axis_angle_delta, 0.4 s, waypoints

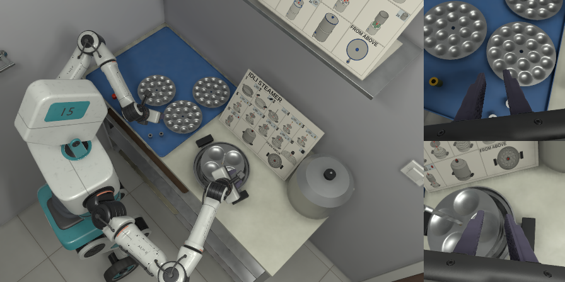R 536 -334 985, 59 24 -77, -6 -94 -34, 38. L 438 109 937, 50 23 -83, 56 -82 12, 32. Base. Camera 55 -707 2394, 31 35 -88, 82 -57 6

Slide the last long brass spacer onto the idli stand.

right position: 0.0 0.0 0.0; rotation: -0.38 -0.25 -0.89 0.1
left position: -5.5 12.1 -3.0; rotation: 0.32 0.15 0.93 20.0
base: 0.0 0.0 0.0
